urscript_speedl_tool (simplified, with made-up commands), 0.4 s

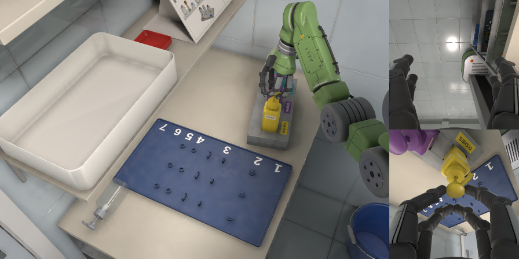R 183 808 814, -24 97 -10, 40 0 -92, 26, tips 19 -19 147, 18 23 147, -18 5 146, -18 -8 146. L -259 830 109, 0 100 0, 51 0 86, 126, tips 18 74 147, 18 -74 147, -18 -74 147, -18 74 147. Base. Camera 1873, -5 77 64, 100 7 0

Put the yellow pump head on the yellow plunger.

right: speedl(in_tool([0.000, 0.000, 0.000, 0.00, 0.00, 0.00]), a=5)
right: rq_move(190)
right: set_thumb([0.000, -0.016, 0.002])
right: set_index([0.000, 0.014, 0.003])
right: set_middle([0.000, 0.016, 0.003])
right: set_ring([0.000, -0.012, 0.003])
left: speedl(in_tool([0.000, 0.000, 0.000, 0.00, 0.00, 0.00]), a=5)
left: rq_move(0)
left: set_thumb([0.000, 0.000, 0.000])
left: set_index([0.000, 0.000, 0.000])
left: set_middle([0.000, 0.000, 0.000])
left: set_ring([0.000, 0.000, 0.000])
set_base([0.000, 0.000, 0.000])
